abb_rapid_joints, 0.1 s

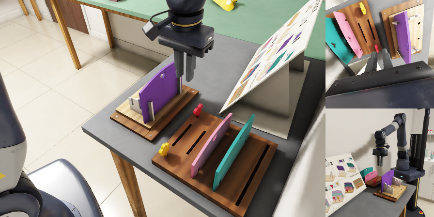R joints -14 26 86 0 68 -6, 480 109 185, -1 1 -100, -34 94 1, 17. Torso joints 466. Camera 201 -254 516, 36 62 -70, 83 -55 -6
MoveAbsJ [-14.3,26.2,85.7,0.5,68.5,-5.6], vmax, fine, tool0;
g_MoveTo 17.4;
Set_torso [466.3];

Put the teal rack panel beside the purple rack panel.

MoveAbsJ [-7.6,26.4,88.1,0.1,65.9,-12.1], vmax, fine, tool0;
